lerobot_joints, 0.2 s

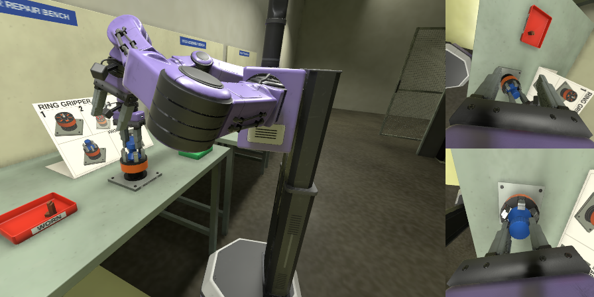R joints 108 -14 62 56 98 89 -54, 514 125 143, 0 0 -100, 100 -1 0, 37. L joints 98 75 104 125 48 115 95, 466 287 283, 38 4 -93, 92 -12 37, 70. Torso joints 738. Base. Camera 92 775 432, 12 -92 -38, -99 -15 6
{"right_j1.pos": 107.9, "right_j2.pos": -14.2, "right_j3.pos": 61.7, "right_j4.pos": 56.3, "right_j5.pos": 97.7, "right_j6.pos": 88.7, "right_j7.pos": -54.1, "right_grip.pos": 39, "left_j1.pos": 98.2, "left_j2.pos": 74.6, "left_j3.pos": 103.6, "left_j4.pos": 125.4, "left_j5.pos": 47.6, "left_j6.pos": 114.9, "left_j7.pos": 95.3, "left_grip.pos": 75, "t1.pos": 738.5, "forward.pos": 0.0, "left.pos": 0.0, "turn_left.pos": 0.0}

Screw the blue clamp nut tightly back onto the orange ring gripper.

{"right_j1.pos": 109.1, "right_j2.pos": -15.0, "right_j3.pos": 59.6, "right_j4.pos": 56.1, "right_j5.pos": 100.9, "right_j6.pos": 87.5, "right_j7.pos": -19.3, "right_grip.pos": 28, "left_j1.pos": 98.2, "left_j2.pos": 74.6, "left_j3.pos": 103.6, "left_j4.pos": 125.3, "left_j5.pos": 47.6, "left_j6.pos": 115.0, "left_j7.pos": 95.2, "left_grip.pos": 75, "t1.pos": 738.1, "forward.pos": 0.0, "left.pos": 0.0, "turn_left.pos": 0.0}
